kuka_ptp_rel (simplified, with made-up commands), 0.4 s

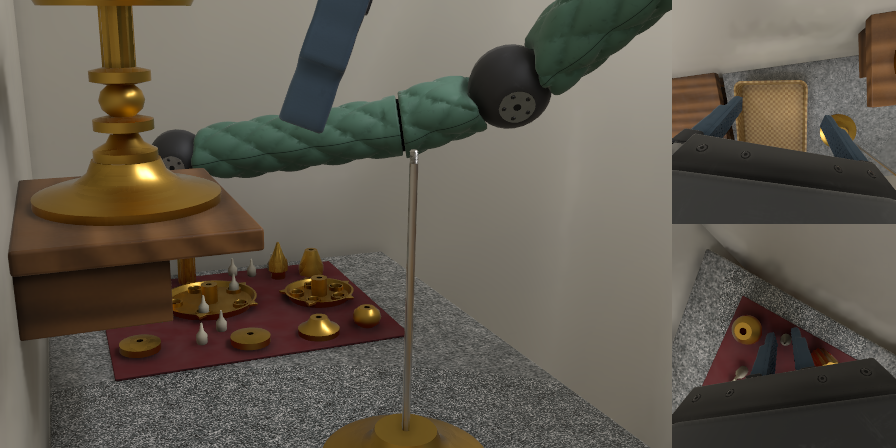R joints 37 26 -6 42 16 -63 28, 925 -668 787, 26 -22 -94, -65 -76 0, 21. L joints 51 33 -51 109 42 -102 41, 803 141 1155, 35 5 -93, -19 -97 -13, 110. Torso joints 916. Base. Camera 876 545 1205, -20 -94 -27, -98 21 0

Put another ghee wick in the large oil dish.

R: PTP_REL {A1 -0.05, A2 0.02, A3 0.02, A4 0.10, A5 0.07, A6 -0.14, A7 -0.07}
R: GRIP(12.3)
